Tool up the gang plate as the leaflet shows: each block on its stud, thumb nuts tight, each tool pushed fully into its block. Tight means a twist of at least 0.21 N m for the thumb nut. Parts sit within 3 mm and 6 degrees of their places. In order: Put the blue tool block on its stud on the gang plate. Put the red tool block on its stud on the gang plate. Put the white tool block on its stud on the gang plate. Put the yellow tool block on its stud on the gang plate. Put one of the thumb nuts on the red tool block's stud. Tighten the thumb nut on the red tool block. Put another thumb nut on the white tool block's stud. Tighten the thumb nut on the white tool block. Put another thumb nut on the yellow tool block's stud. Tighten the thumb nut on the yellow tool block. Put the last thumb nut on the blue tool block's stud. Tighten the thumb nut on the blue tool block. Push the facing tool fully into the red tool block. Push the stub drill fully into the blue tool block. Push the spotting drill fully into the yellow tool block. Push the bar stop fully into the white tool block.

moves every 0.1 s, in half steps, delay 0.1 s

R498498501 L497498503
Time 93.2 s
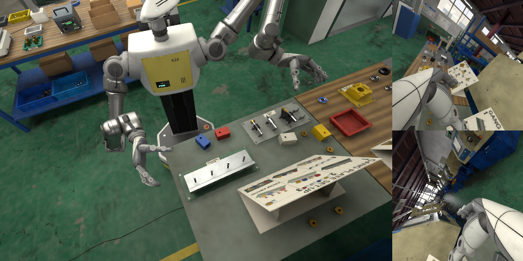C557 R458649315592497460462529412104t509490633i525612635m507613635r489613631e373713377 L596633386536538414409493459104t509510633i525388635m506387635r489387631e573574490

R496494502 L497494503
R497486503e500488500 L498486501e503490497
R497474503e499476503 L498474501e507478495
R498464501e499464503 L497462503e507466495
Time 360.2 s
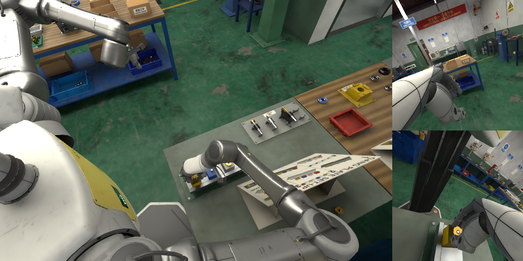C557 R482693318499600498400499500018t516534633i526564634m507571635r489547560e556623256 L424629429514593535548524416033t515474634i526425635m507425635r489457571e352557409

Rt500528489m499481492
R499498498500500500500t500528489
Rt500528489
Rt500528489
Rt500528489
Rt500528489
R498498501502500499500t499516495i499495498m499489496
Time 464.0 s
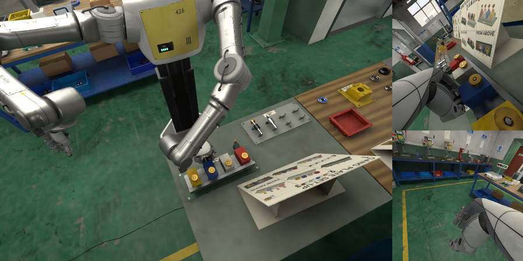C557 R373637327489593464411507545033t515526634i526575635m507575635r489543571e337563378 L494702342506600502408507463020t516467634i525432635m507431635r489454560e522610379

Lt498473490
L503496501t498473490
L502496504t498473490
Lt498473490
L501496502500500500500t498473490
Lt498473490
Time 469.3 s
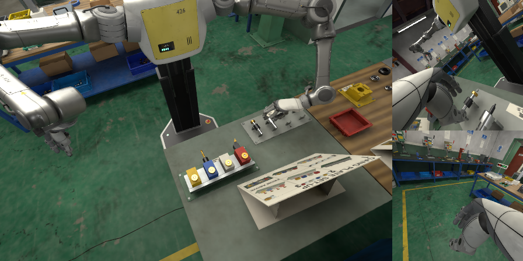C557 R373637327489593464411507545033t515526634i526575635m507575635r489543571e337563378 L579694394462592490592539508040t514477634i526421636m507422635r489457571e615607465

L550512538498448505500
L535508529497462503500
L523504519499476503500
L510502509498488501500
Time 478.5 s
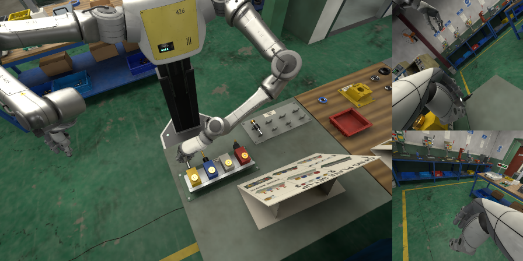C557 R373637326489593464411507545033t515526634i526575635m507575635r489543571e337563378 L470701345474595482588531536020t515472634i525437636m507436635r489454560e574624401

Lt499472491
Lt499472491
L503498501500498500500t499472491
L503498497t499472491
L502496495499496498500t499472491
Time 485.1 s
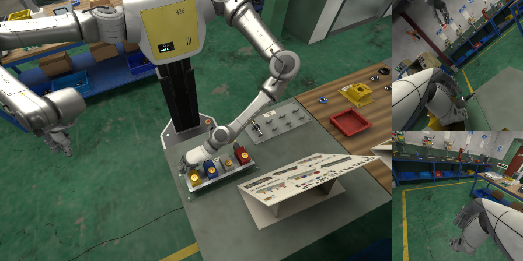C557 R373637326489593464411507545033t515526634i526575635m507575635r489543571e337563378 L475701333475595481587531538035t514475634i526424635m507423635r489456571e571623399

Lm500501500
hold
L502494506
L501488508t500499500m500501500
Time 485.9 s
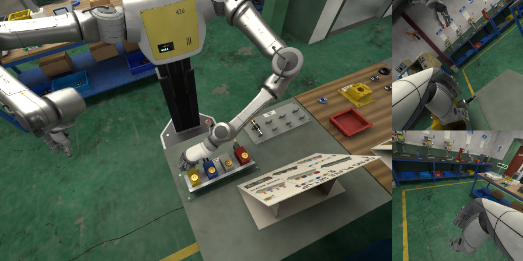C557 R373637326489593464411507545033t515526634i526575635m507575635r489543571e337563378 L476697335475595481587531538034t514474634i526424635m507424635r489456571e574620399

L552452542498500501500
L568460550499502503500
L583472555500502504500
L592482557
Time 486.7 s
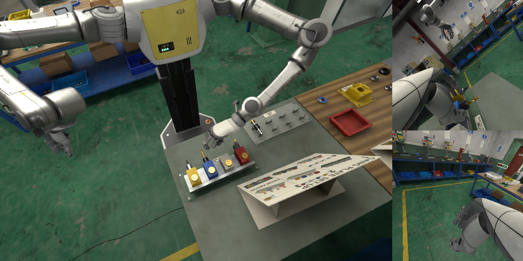C557 R373637327489593464411507545033t515526634i526575635m507575635r489543571e337563378 L505685355472594479586534538039t514477634i526421635m507421635r489456571e601610425

L598502561500500504500
L598502561500500504500
L597508562
L596512560499502503500
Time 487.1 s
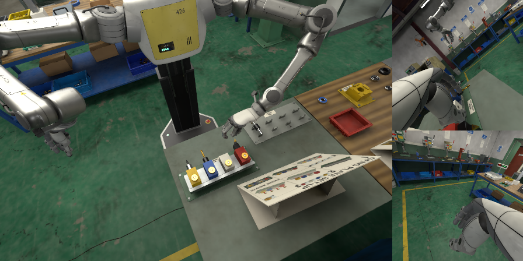C557 R373637327489593464411507545033t515526634i526575635m507575635r489543571e337563378 L526685367469593478585537537040t514477634i526421635m507421635r489456571e610608446

L593520559500502504500
L593528559500500504500
L593532559499500503500
L592532557499500503500
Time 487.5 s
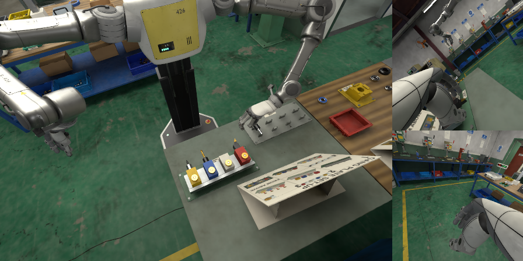C557 R373637327489593464411507545033t515526634i526575635m507575635r489543571e337563378 L546689379467592478584540536040t514477634i526421635m507421635r489456571e614607464

L581530551
L568526544499500503500
L548518532
L530510520
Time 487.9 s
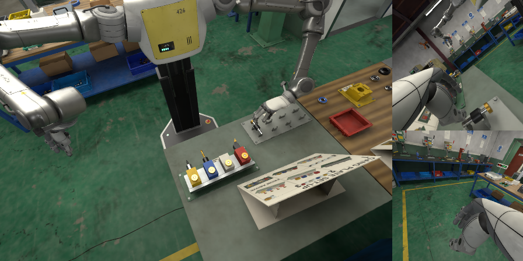C557 R373637327489593464411507545033t515526634i526575635m507575635r489543571e337563378 L564695391464590476583542535040t514477634i526421635m507421635r489456571e615607475

L513504510
hold
hold
hold
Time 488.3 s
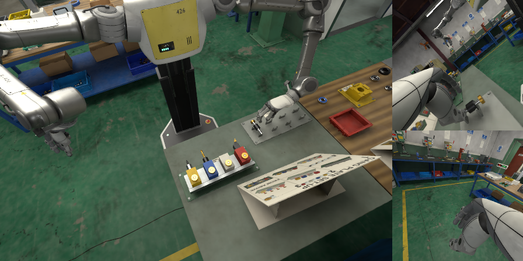C557 R373637327489593464411507545033t515526634i526575635m507575635r489543571e337563378 L567696392464590477584542536040t514477634i526421635m507421635r489456571e615607476

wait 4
L498500501
hold
hold
L499498503
hold
L494508502
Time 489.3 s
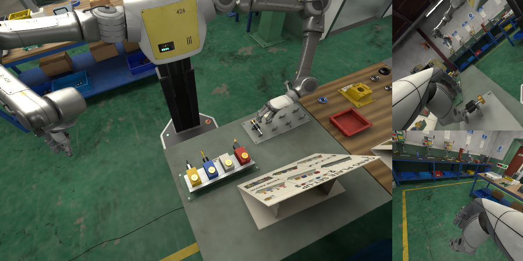C557 R373637327489593464411507545033t515526634i526575635m507575635r489543571e337563378 L567697392465591477584542536040t514477634i526421635m507421635r489456571e615607476

L488520503501502502500
L479536502
L474546500t500498500i500501500m500502500
L477546496t500497500
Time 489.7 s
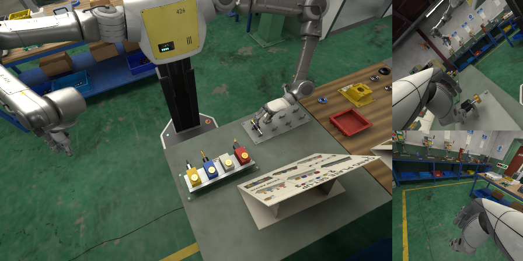C557 R373637327489593464411507545033t515526634i526575635m507575635r489543571e337563378 L563704392463590477583543535039t514477634i526422635m507422635r489456571e614613474

L481536497t501490499i500504500m500504499r500500498
L488522496t500499500i500499500m500501500r500501500
L496512500t500502500i500501500
L496504502t499504500r500500501
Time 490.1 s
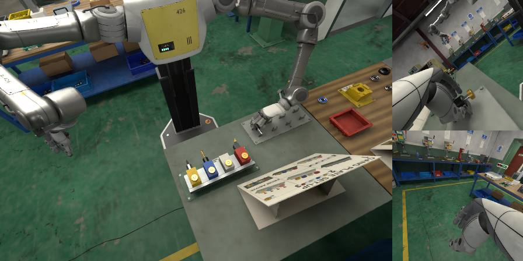C557 R373637327489593464411507545033t515526634i526575635m507575635r489543571e337563378 L561709391463590477583543535033t515473634i526423635m507424635r489457571e613618472

Li500501500m500499500
Lt500499500m500502500
Lt501496500i500504500m500505500
hold
Lt500501500i500504500m500505500
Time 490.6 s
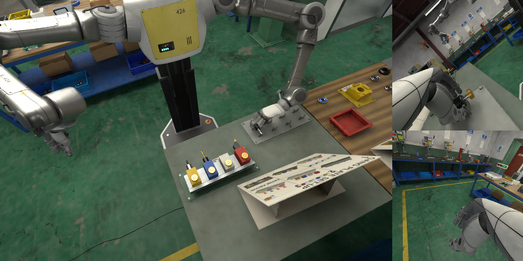C557 R373637327489593464411507545033t515526634i526575635m507575635r489543571e337563378 L561710391464590477584542535033t514475634i526424635m507426635r489457571e613618472

Li500504500m500505500
Li500504500m500505500
Li500504500m500505500
Li500504500m499500500
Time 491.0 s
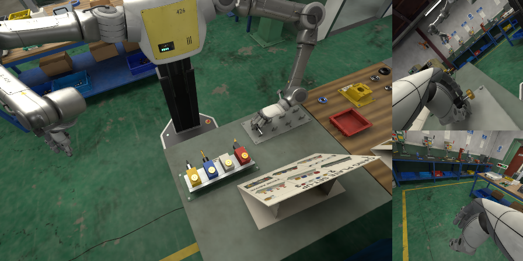C557 R373637327489593464411507545033t515526634i526575635m507575635r489543571e337563378 L561710391464590477584542535028t514476634i526431635m507432636r489457571e613618472

Li500504500m500500499
Li500505500
Lt501493499i499502499m500505499r500500499
Lt501483496i499507497m499509497r500500497
Lt502474493i498511496m499513495r500500497
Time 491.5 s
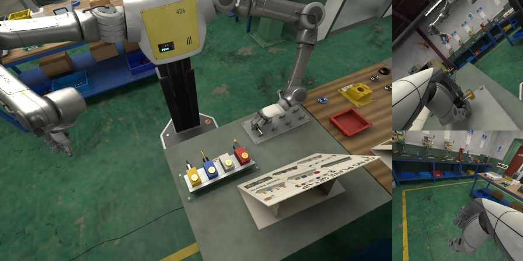C557 R373637327489593464411507545033t515526634i526575635m507575635r489543571e337563378 L561710391464590477584542535024t515474634i526433636m507433635r489456571e613618472

Lt502474492i498513496m499514494r500500497
Lt502474492i498513495m499515494r500500497
Lt502474492i498514495r500500497
Lt502474492r500500497
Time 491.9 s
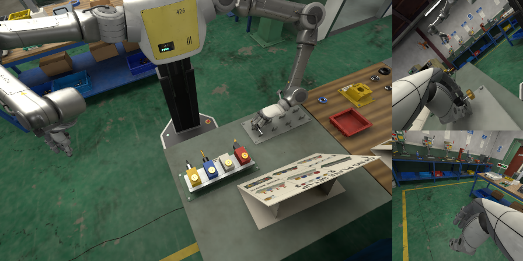C557 R373637327489593464411507545033t515526634i526575635m507575635r489543571e337563378 L561710391464590477584542535020t515471634i526435635m506434635r489456566e613618471

Lt502474491r500499497
Lt502474491r500499497
L500498504t502474491r500499497
L500492504t502474491
L499482503t502474491r500499498
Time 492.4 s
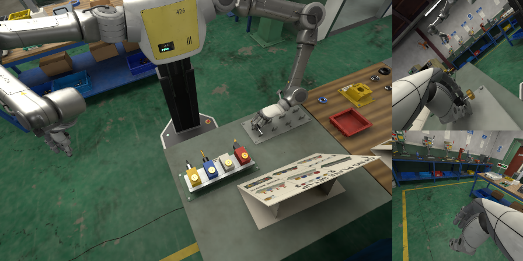C557 R373637327489593464411507545033t515526634i526575635m507575635r489543571e337563378 L561710391464590477584542535020t515471634i526435635m506434635r489455562e613618471

L491466499t502474491
L478454494502500499500t502473491i498512496r500498499
L458450481501500497500t502476493i498510497m500512495
L438450469501500497500t501480494i498509497m500510496
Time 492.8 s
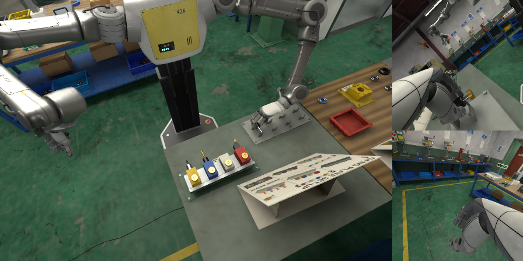C557 R373637327489593464411507545033t515526634i526575635m507575635r489543571e337563378 L559704390464591478584542535020t515471634i526435635m506435635r489454560e614614472

L421450461501500497500t501477493i498510496m500511495
L414452458501500497500t502474492i498512496m500513494
L412452458500502496500t502473491
L412452458500502496500t502473491i498512496
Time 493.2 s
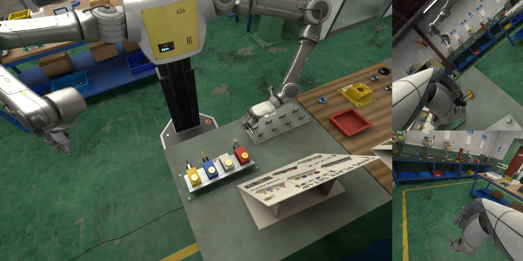C557 R373637326489593464411507545033t515526634i526575635m507575635r489543571e337563378 L543694382466592479585539536020t515471634i525435635m507435635r489453560e614612464

L412452458502500495500t502473491
L412454458t502473491
L414462459500500496500t502473491
L420476463500500496500t502473491
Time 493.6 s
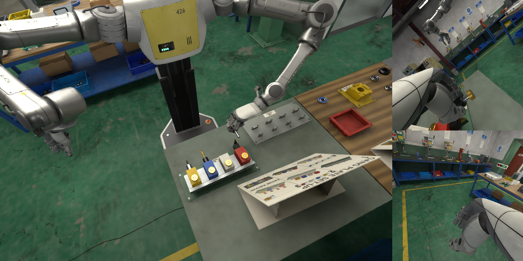C557 R373637327489593464411507545033t515526634i526575635m507575635r489543571e337563378 L525685373470593480586536536020t515471634i525435635m507435635r489453560e611607448

L433508469500500496500t502473491
L446540474500500496500t502473491
L462562481501500497500t502473491
L476570484501500497500t502473491
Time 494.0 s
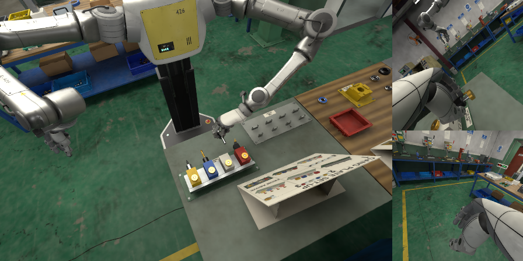C557 R373637326489593464411507545033t515526634i526575635m507575635r489543571e337563378 L509689365473595481588532536020t515471634i525435635m507435635r489453560e603612430

L489558485t502473491
L498538486499500498500t502473491
L504520488t502473491
L504510494t502473491
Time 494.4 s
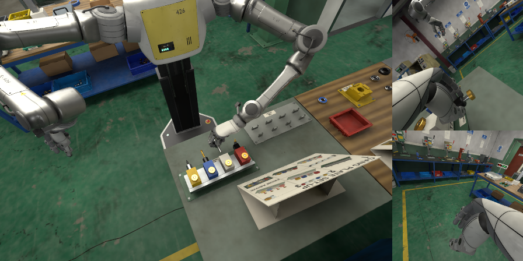C557 R373637326489593464411507545033t515526634i526575635m507575635r489543571e337563378 L507700361475595482588530536020t515471634i525435635m507435635r489453560e599619427

Lt502473491
L501498502t502473491
Lt502473491
Lt502473491
Lt502473491
Lt502473491
Lt502473491
Lt502473491
Lt502473491
Lt502473491
L503496503t501473491
Lt501473491
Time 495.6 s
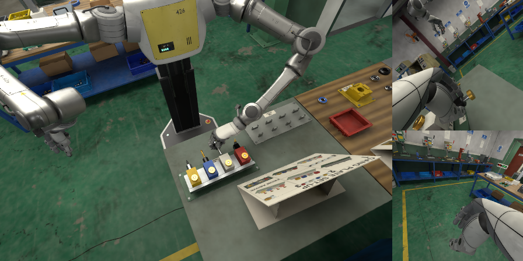C557 R373637326489593464411507545033t515526634i526575635m507575635r489543571e337563378 L507701361475595482588530536020t515471634i525435635m507435635r489453560e599620427

Lt501473491
Lt501473491
Lt501473491
Lt501473491
L503498501t501473491
L504498498t501473491
L503498497500498500500t501473491
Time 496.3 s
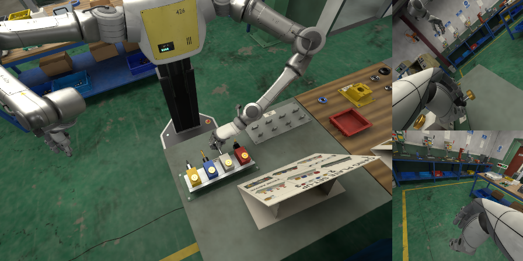C557 R373637326489593464411507545033t515526634i526575635m507575635r489543571e337563378 L507701360475595482588530536020t515471634i525435635m507435635r489453560e599620427

L504498494t501473491
L504498494t501473491
L502496495t501473491
L503496497t501473491i499511496
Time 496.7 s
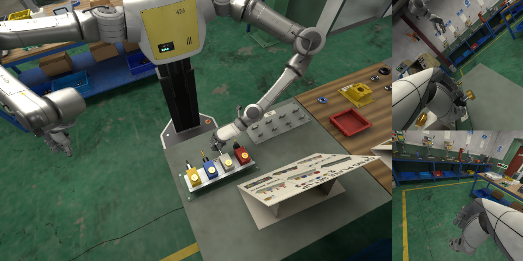C557 R373637326489593464411507545033t515526634i526575635m507575635r489543571e337563378 L508701358475595482588530537020t515471634i525435635m507435635r489453560e599620426

L504498498t501473491
L504498498t501473491
L503498497t501473491
Lt501473491
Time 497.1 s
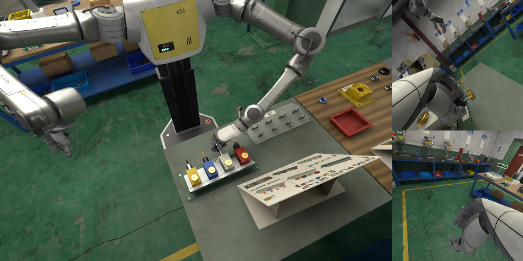C557 R373637326489593464411507545033t515526634i526575635m507575635r489543571e337563378 L508701358475595482588530537020t515471634i526435635m507435635r489453560e599619426

Lt501472491
Lt501472491
Lt502472491
Lt502473491
L503498501t502473491
L504498498t502473491
L504496494t502473491
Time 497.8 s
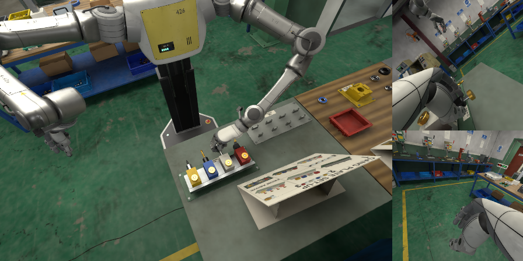C557 R373637326489593464411507545033t515526634i526575635m507575635r489543571e337563378 L509701357475595482588530537020t515471634i526435635m507435635r489453560e599619426

L503496492t502473491
L504498494t502472491
L506498493t502472491
L505496491t502472491
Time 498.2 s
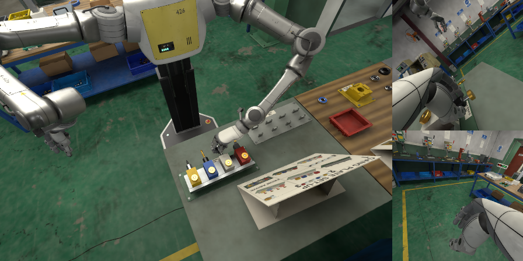C557 R373637326489593464411507545033t515526634i526575635m507575635r489543571e337563378 L509701355475595482588530537020t515471634i526435635m507435635r489453560e598619425

L505496491t502473491m498514494
L505498491t502473491
L505498491t502472491
L506498493t502472491
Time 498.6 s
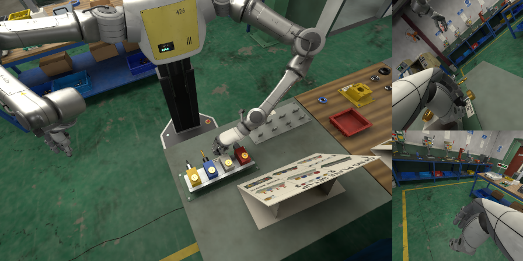C557 R373637326489593464411507545033t515526634i526575635m507575635r489543571e337563378 L510701353475595482588530537020t515471634i526435635m506435635r489453560e598619424

L506498493t502472491
L506498493t502473491
L505498491t502473491
L504498494t502473491
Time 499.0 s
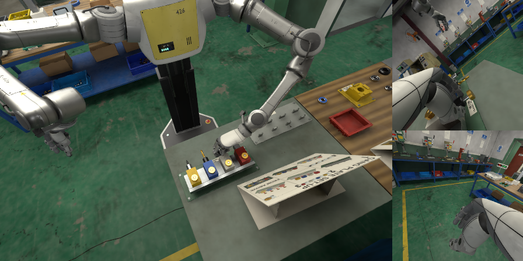C557 R373637327489593464411507545033t515526634i526575635m507575635r489543571e337563378 L511701351475595482588530537020t515471634i526435635m506435636r489453560e597619423

L504498494t502473491
Lt502472491
L505498496t502472491
L505498496497498499500t502472491
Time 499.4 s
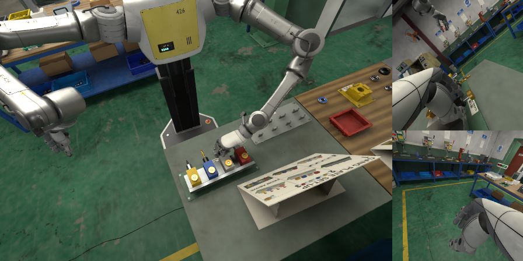C557 R373637327489593464411507545033t515526634i526575635m507575635r489543571e337563378 L512701350475595482588530536020t515471634i526435635m506435635r489453560e597619423

Lt502472491
Lt502472491
L501498502500500500500t502473491
Lt501473491
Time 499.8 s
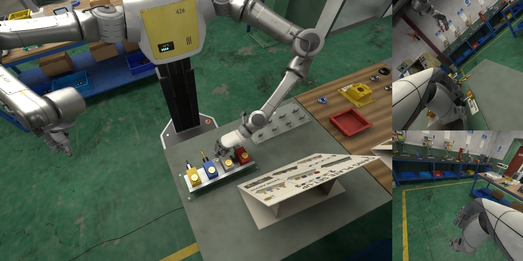C557 R373637327489593464411507545033t515526634i526575635m507575635r489543571e337563378 L512701350475595481588530537020t515471634i526435635m506435636r489453560e597619423

Lt501472491
Lt501472491
L501498502t501472491
Lt501472491
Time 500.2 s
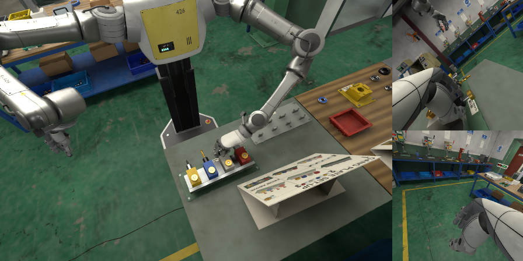C557 R373637326489593464411507545033t515526634i526575635m507575635r489543571e337563378 L511701350475595481588530536020t515471634i526435635m506435636r489453560e597619423

Lt501472491
Lt501472490m500513494
Lt501472490
Lt501472491
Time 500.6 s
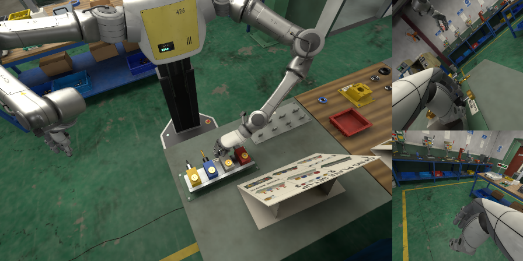C557 R373637327489593464411507545033t515526634i526575635m507575635r489543571e337563378 L511701350475595481588530536020t515471634i526435635m506435635r489453560e597619423

Lt501472491
Lt501472491
Lt501478493i498509497m500511495
L502498499t500491498i499504499m500504498
L503498497t500501500i500499500m499500500
L505498496m499499500
Li500499500
